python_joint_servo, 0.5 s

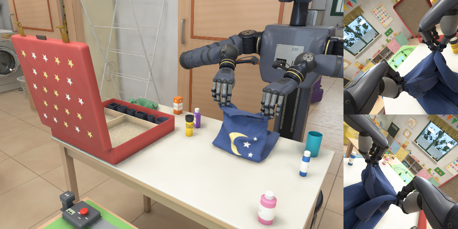R joints 72 39 -67 115 42 -71 51, 571 -64 167, 25 11 -96, 89 37 27, 0, tips 16 36 124, 22 50 126, 5 51 127, -13 47 121, -28 49 109. L joints 86 45 -84 115 44 -63 61, 580 92 167, 26 -9 -96, -91 32 -27, 0, tips 15 -38 124, 22 -50 126, 2 -47 125, -13 -47 122, -28 -49 109. Torso joints 581. Base. Camera 1471 399 533, -72 -58 -38, -63 78 0
right.servo_j([1.256, 0.678, -1.176, 2.015, 0.726, -1.233, 0.893])
right.gripper.move(0.000)
right.move_thumb(0.016, 0.036, 0.124)
right.move_index(0.022, 0.050, 0.126)
right.move_middle(0.005, 0.051, 0.127)
right.move_ring(-0.013, 0.047, 0.121)
right.move_little(-0.028, 0.049, 0.109)
left.servo_j([1.503, 0.777, -1.474, 2.016, 0.769, -1.101, 1.068])
left.gripper.move(0.000)
left.move_thumb(0.015, -0.038, 0.124)
left.move_index(0.022, -0.050, 0.126)
left.move_middle(0.002, -0.047, 0.125)
left.move_ring(-0.013, -0.047, 0.122)
left.move_little(-0.028, -0.049, 0.109)
torso.move(0.581)
base.move(0.000, 0.000, 0.000)

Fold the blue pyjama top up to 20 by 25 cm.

right.servo_j([1.148, 0.721, -1.195, 2.167, 0.521, -1.222, 1.016])
right.move_thumb(0.020, 0.076, 0.103)
right.move_index(0.018, 0.026, 0.114)
right.move_middle(0.005, 0.037, 0.119)
right.move_ring(-0.012, 0.047, 0.122)
right.move_little(-0.028, 0.050, 0.109)
left.servo_j([1.403, 0.853, -1.482, 2.185, 0.542, -1.123, 1.209])
left.move_thumb(0.020, -0.077, 0.103)
left.move_index(0.018, -0.026, 0.113)
left.move_middle(0.005, -0.037, 0.120)
left.move_little(-0.028, -0.050, 0.109)
